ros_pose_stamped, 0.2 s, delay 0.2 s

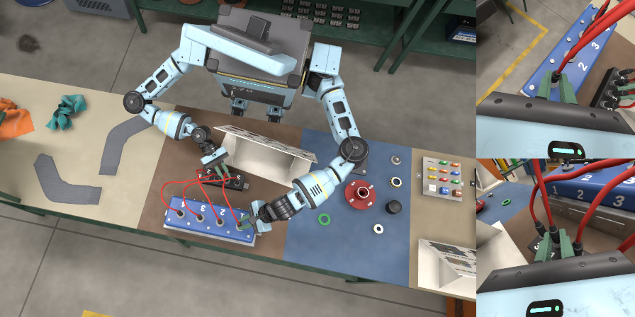R 451 -38 85, 64 66 -40, 72 -70 1, 17. L 642 76 165, 31 -62 -72, -90 -45 0, 17. Base. Camera 846 122 1410, -34 -9 -93, -24 97 -1
right_pose: {position: {x: 0.4510, y: -0.0378, z: 0.0854}, orientation: {x: -0.771, y: -0.328, z: -0.504, w: 0.211}}
right_gripper: {position: 0.0166}
left_pose: {position: {x: 0.6424, y: 0.0762, z: 0.1650}, orientation: {x: 0.789, y: -0.490, z: 0.317, w: 0.194}}
left_gripper: {position: 0.0166}
base: {forward: 0.0000, left: 0.0000, turn_left: 0.000}

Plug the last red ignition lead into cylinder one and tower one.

right_pose: {position: {x: 0.4503, y: -0.0372, z: 0.0586}, orientation: {x: -0.773, y: -0.328, z: -0.499, w: 0.213}}
right_gripper: {position: 0.0000}
left_pose: {position: {x: 0.6427, y: 0.0757, z: 0.1367}, orientation: {x: 0.790, y: -0.490, z: 0.313, w: 0.195}}
left_gripper: {position: 0.0001}
base: {forward: 0.0000, left: 0.0002, turn_left: 0.000}
